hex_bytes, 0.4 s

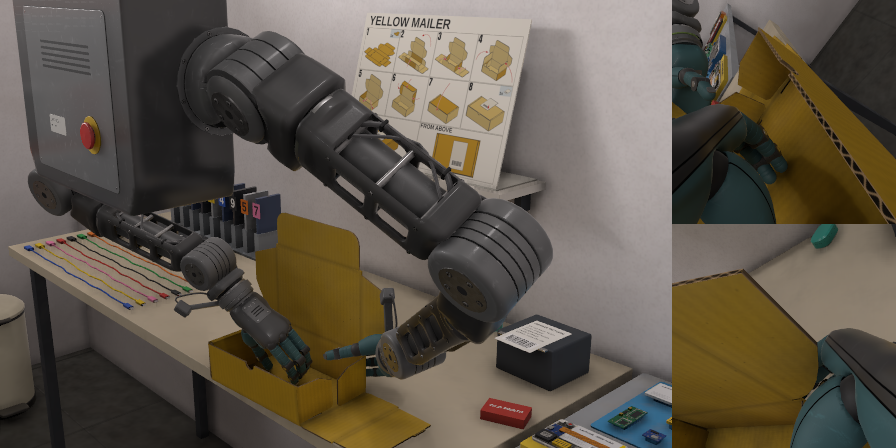R 15 608 1273, -78 37 51, 62 35 70, 75, tips 15 2 125, 21 93 126, 4 92 126, -13 93 122. L -106 662 1333, 28 93 25, -70 2 71, 57, tips 14 -13 124, 19 -86 125, 4 -83 125, -12 -84 121. Base. Camera 1440, 0 29 96, 100 1 0

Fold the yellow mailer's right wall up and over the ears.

7357804A38008008002048008008008008008008008008007FF7F4803800800800800800800685800800800800800800800800800800800800800800800
